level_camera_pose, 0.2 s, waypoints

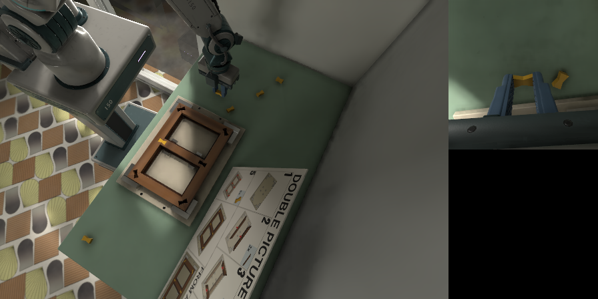R -18 634 425, 1 100 -1, 85 -1 -53, 23. Base. Camera 1522, -1 94 33, 100 1 0
R495658356501600499585499447023 B500500500

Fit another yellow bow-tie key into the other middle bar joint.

R490653334500600499584500446000
